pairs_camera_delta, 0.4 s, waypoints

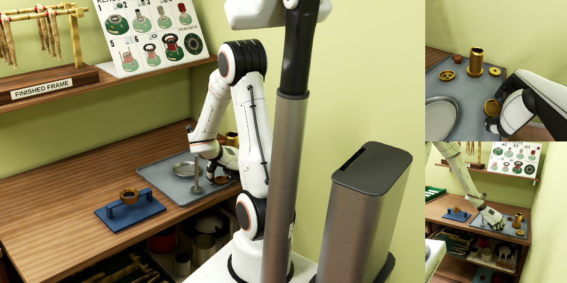R 36 133 1648, -16 70 70, 87 -23 43, 39, tips 22 25 176, 22 108 178, 9 62 105, -14 57 94, -30 55 85. Base. Camera 923, 2 -88 -47

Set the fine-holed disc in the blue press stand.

position x=-2 y=+6 z=+5 rotation rx=+0.9 ry=+0.2 rz=+0.5 grip=-3 thumb thumb_x=+0 thumb_y=+1 thumb_z=+1 index index_x=+0 index_y=-1 index_z=+0 middle middle_x=+0 middle_y=+0 middle_z=+0 ring ring_x=+0 ring_y=+0 ring_z=+0 little little_x=+1 little_y=+0 little_z=+0 | base forward=+0 left=+0 turn_left=+0.0
